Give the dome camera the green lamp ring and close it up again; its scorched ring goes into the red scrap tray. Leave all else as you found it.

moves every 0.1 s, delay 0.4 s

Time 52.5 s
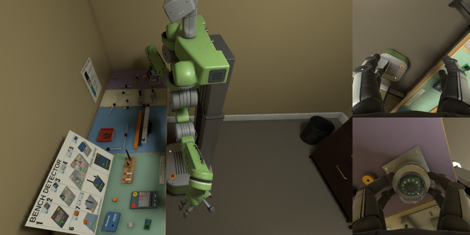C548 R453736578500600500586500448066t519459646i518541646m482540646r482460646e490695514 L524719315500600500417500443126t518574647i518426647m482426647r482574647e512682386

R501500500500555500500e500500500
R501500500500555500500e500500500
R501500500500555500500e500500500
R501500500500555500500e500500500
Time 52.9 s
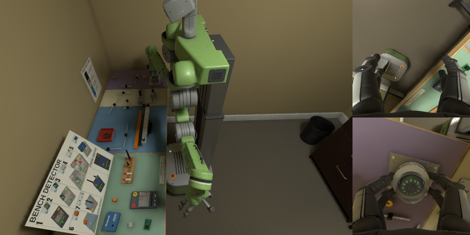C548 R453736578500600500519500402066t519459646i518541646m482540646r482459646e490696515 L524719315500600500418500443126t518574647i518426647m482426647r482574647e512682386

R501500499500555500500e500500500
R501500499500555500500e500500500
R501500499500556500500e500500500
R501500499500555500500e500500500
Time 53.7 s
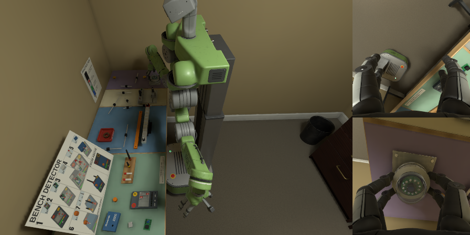C548 R453737578500600500401500490066t519459646i518541646m482540646r482460646e490696515 L524719315500600500417500444126t518574647i518426647m482426647r482574647e512682386

R500500499500555501500e500503500
R500500499500553501500t499523496i501466492m501467492r501533492
R500500499500541500500
R500500499500526500500t499517497i501474495m501475495r501525495
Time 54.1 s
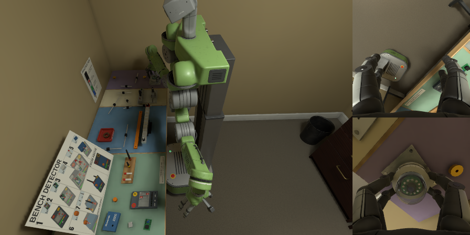C548 R453737578500600500425500567066t519459646i518541646m482540646r482459646e490696515 L524719315500600500417500444126t518574647i518426647m482426647r482574647e512682386

R500499500500512500500t500506499i500491499m500491499r500509499
Rt500499500i500501500m500501500r500499500
R500499500500498500500t500499500i500501500m500501500r500499500
R500499500500495500500t500499500i500501500m500501500r500499500
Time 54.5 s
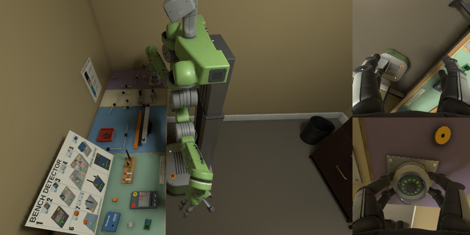C548 R453737578500600500490500599066t519459646i518541646m482540646r482460646e490699515 L524719315500600500417500443126t518574647i518426647m482426647r482574647e512682386

R500499500500486500500t500498500i500501500m500502500r500498500
R500500500500476500500t500497500i500503500m500503500r500497500
R500500500500462500500
R500500499500451500500i500501500
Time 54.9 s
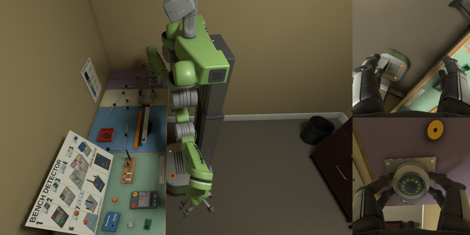C548 R453737578500600500500500600070t519457646i518543646m482542646r482457646e490699515 L524719315500600500417500443126t518574647i518426647m482426647r482574647e512682386

R500500500500446500500t499500500
R501500500499445500500
R501499500499445500500
R501500500500446500500
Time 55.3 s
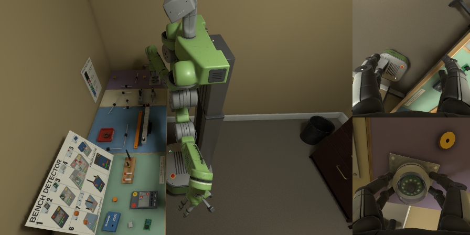C548 R453737578500600500464500593075t519455646i518546646m482545646r482455646e490697515 L524719315500600500418500443126t518574647i518426647m482426647r482574647e512682386

R500500500500445500500
R500500500500445500500
R500499500500445500500
R500500500500446500500
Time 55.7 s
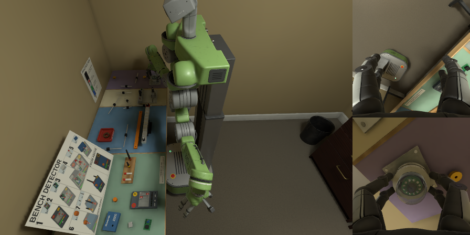C548 R453737578500600499407500537076t519454646i518546646m482545646r482454646e490693514 L524719315500600500417500443126t518574647i518426647m482426647r482574647e512682386

R500500500500446501500
R501500500500445500500e501498499
R501499500500445500500
R500500500500445500500e500501500
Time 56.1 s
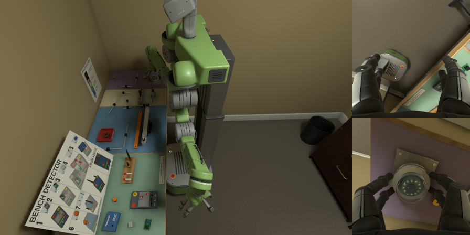C548 R453737578500600500410500457076t518454646i518546646m482545646r482454646e491690513 L524719315500600500417500443126t518574647i518426647m482426647r482574647e512682386

R500500500500445500500
R500499500500445500500e500502500 Le500499500
R500499500500445500500e500503500
R500500500500445500500
